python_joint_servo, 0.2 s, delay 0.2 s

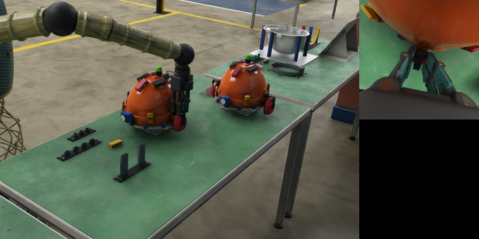R joints 110 21 44 60 -52 -69 -115, 969 -220 134, -1 0 -100, 66 76 0, 28. Torso joints 586. Base. Camera 950 -1878 875, 1 90 -43, 100 1 5
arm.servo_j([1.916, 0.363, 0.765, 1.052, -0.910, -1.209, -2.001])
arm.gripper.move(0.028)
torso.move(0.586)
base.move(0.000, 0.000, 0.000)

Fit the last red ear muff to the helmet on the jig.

arm.servo_j([1.892, 0.356, 0.755, 1.049, -0.915, -1.185, -1.998])
arm.gripper.move(0.000)
torso.move(0.585)
